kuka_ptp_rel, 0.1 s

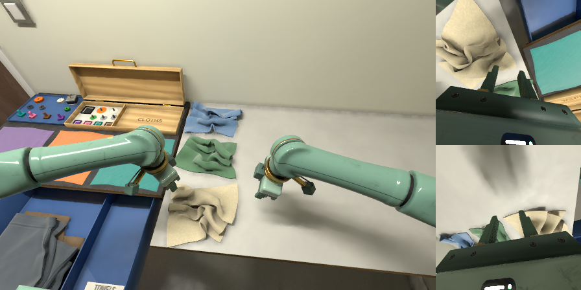R joints 60 30 -84 99 78 -86 16, 446 -82 905, 18 16 -97, -97 19 -15, 44. L joints 56 45 -78 107 82 -92 52, 427 199 907, 14 -4 -99, 61 79 6, 41. Torso joints 423. Base. Head 7 49. Camera 117 9 1458, 65 8 -75, 12 -99 0

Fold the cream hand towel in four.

R: PTP_REL {A1 -0.22, A2 -1.13, A3 0.13, A4 -1.08, A5 -0.64, A6 -0.35, A7 3.81}
L: PTP_REL {A1 -0.37, A2 -0.28, A3 0.15, A4 -0.40, A5 -0.78, A6 0.52, A7 1.68}
